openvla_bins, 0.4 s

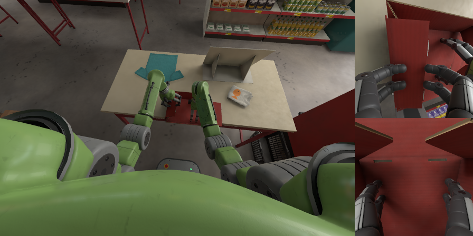R 121 -48 857, 0 42 91, -11 90 -42, 126, tips 19 -74 146, 18 74 147, -18 74 147, -18 -74 147. L -25 -94 808, 33 43 84, 94 -5 -35, 32, tips 18 27 131, 18 -21 128, -18 -23 128, -18 27 130. Base. Camera 770, 0 -42 -91

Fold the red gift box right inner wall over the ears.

128 128 128 128 128 128 255 127 129 129 128 128 129 128 128 128 128 128 128 128 130 131 129 114 135 67 128 128 128 128 128 128 128 128 128 128 128 128 128 128 128
